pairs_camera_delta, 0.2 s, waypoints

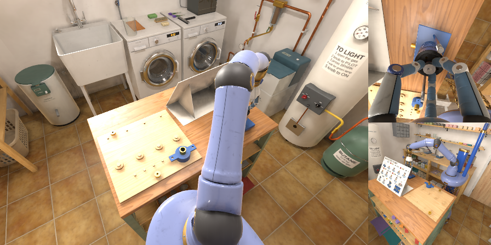R 293 -72 887, -1 65 76, 27 73 -63, 23, tips 0 -20 146, 19 3 146, -13 14 146. Base. Head -29 49. Camera 755, 0 -66 -75

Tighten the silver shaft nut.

position x=+0 y=+0 z=+0 grip=+3 thumb thumb_x=+0 thumb_y=-2 thumb_z=+0 index index_x=+1 index_y=+2 index_z=+0 middle middle_x=-3 middle_y=+1 middle_z=+0 | base forward=+0 left=+0 turn_left=+0.0
